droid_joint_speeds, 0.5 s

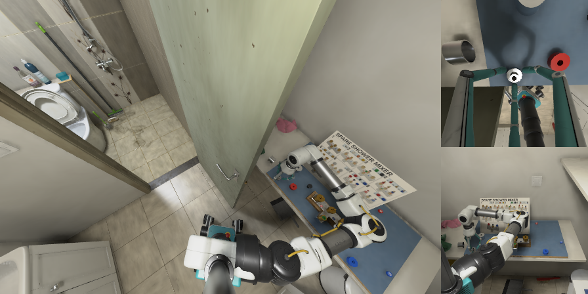R joints 74 69 -70 105 -97 94 23, 473 -329 889, 0 -1 -100, -98 -20 0, 42, tips 0 -28 199, 24 14 199, -23 14 199. Torso joints 322. Base. Camera 93 0 1831, 50 8 -86, 15 -99 -1

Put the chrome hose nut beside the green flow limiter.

[-0.01, 0.00, 0.00, -0.01, 0.00, -0.01, 0.00, 0.94, 0.000, 0.030, -0.007, -0.035, -0.021, -0.011, 0.034, -0.021, -0.011, 0.000, 0.000, 0.000, 0.000]
